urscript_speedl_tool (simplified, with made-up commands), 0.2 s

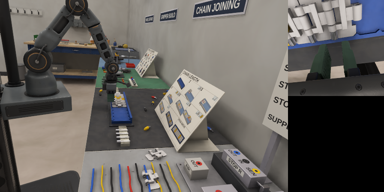R -164 391 1019, 0 100 0, 20 0 -98, 22. Base. Camera 456, 3 33 94, 100 -8 0

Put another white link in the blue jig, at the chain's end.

speedl(in_tool([-0.011, 0.000, -0.157, 0.00, 0.00, 0.00]), a=5)
rq_move(194)
set_base([0.000, 0.000, 0.00])
